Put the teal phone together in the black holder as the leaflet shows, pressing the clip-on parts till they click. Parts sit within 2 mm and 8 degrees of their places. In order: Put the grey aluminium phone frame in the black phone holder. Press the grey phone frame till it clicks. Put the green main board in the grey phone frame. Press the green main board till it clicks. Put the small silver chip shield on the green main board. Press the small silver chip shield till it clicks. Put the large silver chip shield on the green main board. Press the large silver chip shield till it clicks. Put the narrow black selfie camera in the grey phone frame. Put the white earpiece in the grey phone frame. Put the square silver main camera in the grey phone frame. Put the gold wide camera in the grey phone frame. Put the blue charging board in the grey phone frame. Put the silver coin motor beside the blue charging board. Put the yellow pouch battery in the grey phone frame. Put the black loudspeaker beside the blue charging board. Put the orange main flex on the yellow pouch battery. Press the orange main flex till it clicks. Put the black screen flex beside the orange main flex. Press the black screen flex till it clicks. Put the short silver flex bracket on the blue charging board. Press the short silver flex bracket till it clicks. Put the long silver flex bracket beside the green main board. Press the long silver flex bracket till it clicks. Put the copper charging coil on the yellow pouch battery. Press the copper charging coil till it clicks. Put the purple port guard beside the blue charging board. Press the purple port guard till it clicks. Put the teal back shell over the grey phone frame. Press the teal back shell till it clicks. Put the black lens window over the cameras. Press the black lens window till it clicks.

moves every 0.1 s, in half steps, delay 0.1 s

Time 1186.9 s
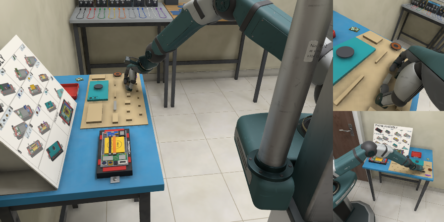C532 R461630514461591488470500596022t516521606i517573607m507543574e543531445

Rt501505500i501495500
hold
Ri501495500
Rt500502500i500495500
Ri500496500
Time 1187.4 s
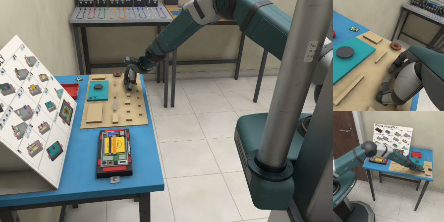C532 R461630514461591488471500596015t517525606i517568607m507543574e543531445

Rt500502500i500495500
Rt500499499i500499499
R500502500t500500499i500499499m500500497
Rt500503499i500497499
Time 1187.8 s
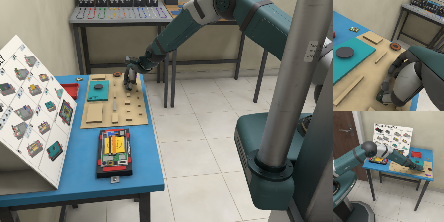C532 R461630514461591488471500596014t517526607i517565608m507543574e543531444

Rm500500497
Rt500502500m500500497
Rt500502499
Rm500500498
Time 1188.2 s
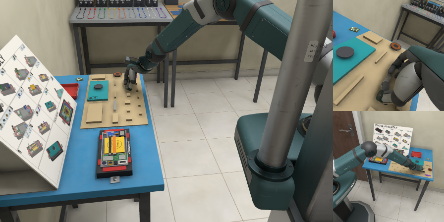C532 R461630514461591488471500596013t517526607i517565608m507544570e543531445

R500490500
R499468496500498500500
R490460472500494500500
R477470432500490500500
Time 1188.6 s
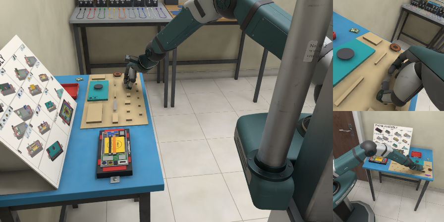C532 R461628514462592488470500595013t517526607i517566608m507544569e544529444

R466486399500484500500
R459494383500482500500
R457496376500480500500
R456498373498480499500
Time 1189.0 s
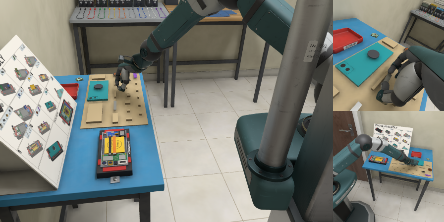C532 R455623495463591485461499592013t517526607i517566608m507544569e542521435

R461498371498480499500
R468498367500478500500
R477498365500478500500
R483498365498478499500
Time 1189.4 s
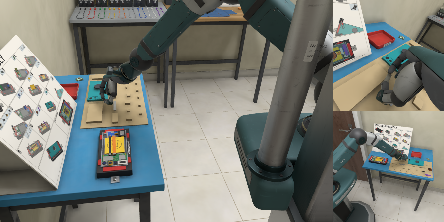C532 R447623469466592479447499585013t517526607i517566608m507544569e539516425

R488496364498478499500
R490498363498478499500
R495498362500478500500
R501498362500478500500
